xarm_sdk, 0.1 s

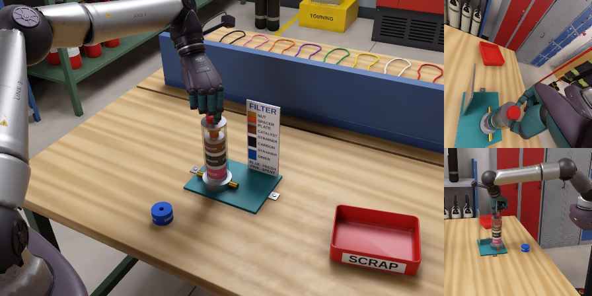R 600 111 209, 0 0 -100, -40 -92 0, 15, tips 15 25 124, 16 66 125, 7 44 73, -10 41 65, -21 39 59. Base. Camera -23 -532 762, 58 57 -59, 68 -73 -5
arm.set_servo_cartesian([600.3, 110.7, 208.9, -179.8, 0.1, -23.6])
arm.set_gripper_position(137)
arm.move_thumb(15.2, 24.6, 124.2)
arm.move_index(15.6, 66.4, 125.2)
arm.move_middle(6.6, 43.8, 73.3)
arm.move_ring(-10.1, 40.6, 65.4)
arm.move_little(-21.2, 38.8, 59.2)
base.move(0.0, 0.0, 0.0)

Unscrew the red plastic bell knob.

arm.set_servo_cartesian([600.6, 110.0, 208.2, -179.8, 0.1, 9.0])
arm.set_gripper_position(4)
arm.move_thumb(17.0, 44.3, 118.4)
arm.move_index(17.6, 50.5, 119.7)
arm.move_middle(6.6, 43.7, 70.9)
arm.move_ring(-10.1, 40.6, 63.0)
arm.move_little(-20.5, 38.8, 56.7)
base.move(0.1, 0.0, 0.0)
